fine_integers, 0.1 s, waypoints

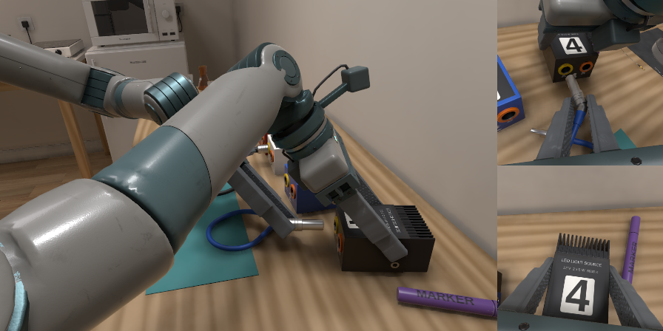R 846 -136 45, 60 -16 -79, -26 -97 0, 75. L 724 -81 36, 55 -58 -60, -49 -81 33, 21. Camera 609 -478 353, 14 87 -47, 98 -18 -5
84621,-13580,4550,28642,-3770,9887,7475,72389,-8137,3593,23794,-4664,9839,2066

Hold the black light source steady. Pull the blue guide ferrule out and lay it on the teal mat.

84739,-13557,4594,28704,-3677,9883,8817,69654,-7790,6486,23792,-4607,9941,0
